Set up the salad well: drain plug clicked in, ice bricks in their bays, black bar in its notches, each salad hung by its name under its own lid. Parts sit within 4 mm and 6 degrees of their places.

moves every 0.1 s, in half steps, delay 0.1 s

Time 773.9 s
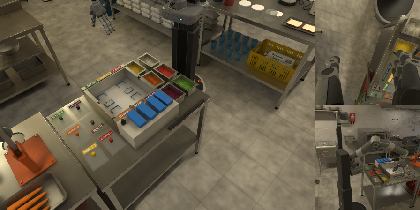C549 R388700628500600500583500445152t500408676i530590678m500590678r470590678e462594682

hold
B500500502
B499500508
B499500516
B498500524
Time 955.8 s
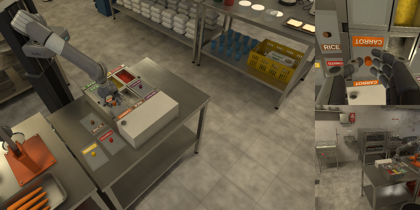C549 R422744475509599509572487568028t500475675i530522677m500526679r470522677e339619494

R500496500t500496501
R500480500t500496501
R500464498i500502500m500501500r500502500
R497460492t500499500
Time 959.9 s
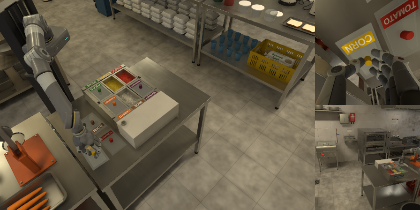C549 R397767403511599491598491518018t500481675i530518677m500522678r470517677e336660483

R507414561i500498500e473380507
R509426578502498500500
R512438592m500491498r500499500
R512444606502498500500t500506499
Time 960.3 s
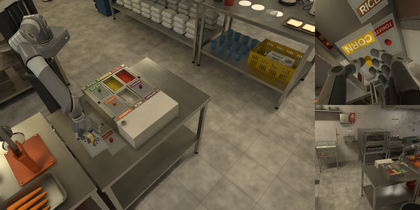C549 R399748418511599491598491518017t500481675i530515677m500522679r470516677e329629486

R513448616r500499500
R514454622502498500500t500506498i500499500m500491497
R516462625e499426544
R516470625502498500500
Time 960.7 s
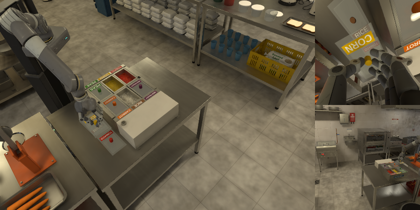C549 R402738443512599490598490520017t500481675i530515677m500521679r470515677e328609496

R516474625502496500500
R516478627
R518482627502498502500
R516486627502498502500
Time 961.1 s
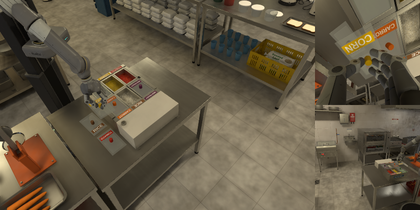C549 R405733467512599491597490521017t500481675i530514677m500521679r470515677e330598505

R516490625502498500500
R516494627502498500500e521470549
R516500627502498500500
R516506625502498500500t500507498i500499500m500490497r500499500
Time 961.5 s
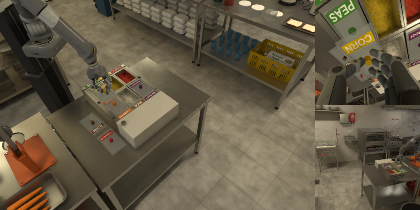C549 R408731496512599491597490522017t500481675i530514677m500521679r470515677e335589518

R515516616
R513524600500498500500
R508528573
R505526543
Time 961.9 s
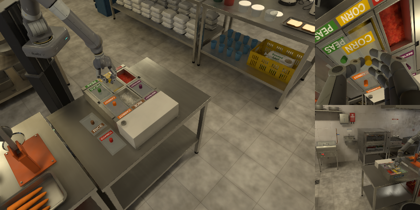C549 R411734521512599491597490524017t500481675i530513677m500521679r470514677e344586529

R502520518m500489496r500499500
R499512506
R500506500
hold
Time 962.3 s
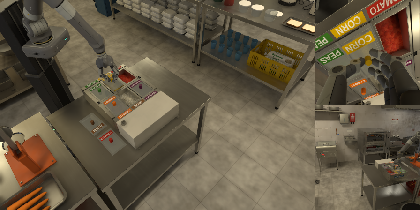C549 R412739527512599492597490524017t500481676i530513677m500521679r470513677e349588532

R500498500
hold
hold
R500506498502498500500
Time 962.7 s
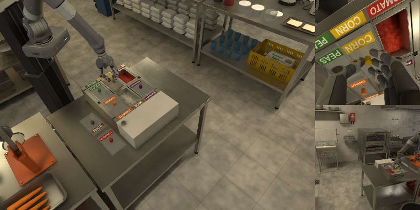C549 R412739527512599492597490524017t500481676i530513677m500521679r470513677e349588532

R498516496506498497500
R498522496506498497500t500503499m500495498
R498520498t500499500m500501500
R500512502t500498500i500502500m500502500r500502500
